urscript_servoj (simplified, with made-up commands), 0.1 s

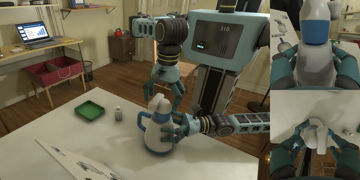R joints 93 8 -84 73 -90 97 -39, 501 17 214, 1 -1 -100, 25 -97 1, 84, tips 18 -50 131, 19 51 131, -19 50 131, -19 -50 131. L joints 6 37 -44 108 -146 -4 -94, 496 26 101, 71 -71 0, -71 -71 -1, 69, tips 19 42 131, 19 -44 131, -19 -56 131, -19 56 131. Torso joints 651. Base. Camera 882 264 522, -61 -60 -52, -71 71 1
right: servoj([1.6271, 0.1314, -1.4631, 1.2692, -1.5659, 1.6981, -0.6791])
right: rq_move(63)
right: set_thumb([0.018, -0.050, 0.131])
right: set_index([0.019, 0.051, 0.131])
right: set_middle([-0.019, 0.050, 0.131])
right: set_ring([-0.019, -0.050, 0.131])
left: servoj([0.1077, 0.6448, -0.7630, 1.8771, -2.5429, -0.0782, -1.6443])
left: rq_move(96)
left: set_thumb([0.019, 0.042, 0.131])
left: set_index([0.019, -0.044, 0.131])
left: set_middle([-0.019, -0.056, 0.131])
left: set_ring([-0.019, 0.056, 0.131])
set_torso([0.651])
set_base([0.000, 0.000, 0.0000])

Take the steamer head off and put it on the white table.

right: servoj([1.6577, 0.1187, -1.4480, 1.2443, -1.5428, 1.7307, -0.2585])
right: rq_move(62)
right: set_thumb([0.018, -0.050, 0.132])
left: servoj([0.1059, 0.6492, -0.7650, 1.8782, -2.5424, -0.0850, -1.6429])
left: rq_move(129)
left: set_thumb([0.019, 0.016, 0.127])
left: set_index([0.019, -0.003, 0.122])
left: set_middle([-0.019, -0.014, 0.129])
left: set_ring([-0.020, 0.018, 0.130])
set_base([0.000, 0.000, 0.0001])
